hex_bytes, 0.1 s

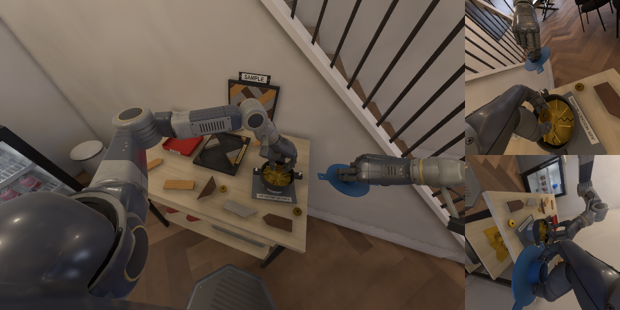R 368 396 279, 7 82 57, -99 0 13, 45, tips 15 15 124, 23 75 126, 6 75 126, -10 43 56, -22 42 51. L 165 433 341, 0 100 1, -100 0 1, 22, tips 15 -28 124, 24 -64 125, 6 -65 125, -10 -40 60, -21 -40 54. Base. Head 20 47. Camera 553, 0 73 68, 100 0 0

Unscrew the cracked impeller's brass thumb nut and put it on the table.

800800800800800800AFB8008008008008008008008008008008008008008008007FF80A8008027FA62AED4800800800800800800800800800800800800800800800800800800800800
